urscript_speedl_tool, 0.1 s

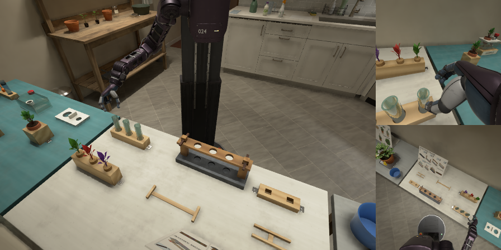R -378 558 770, 22 84 -50, -91 0 -40, 50, tips 12 8 104, 20 70 105, 5 70 105, -8 34 55, -18 33 50. Base. Camera 724, 0 66 75, 100 0 0

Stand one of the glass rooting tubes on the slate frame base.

speedl(in_tool([0.003, 0.002, 0.034, 0.00, 0.00, 0.00]), a=5)
rq_move(101)
set_thumb([0.005, 0.020, 0.000])
set_index([-0.005, -0.011, 0.000])
set_middle([0.000, 0.000, 0.000])
set_ring([0.000, 0.000, 0.000])
set_little([0.000, 0.000, 0.000])
set_base([0.000, 0.000, 0.00])
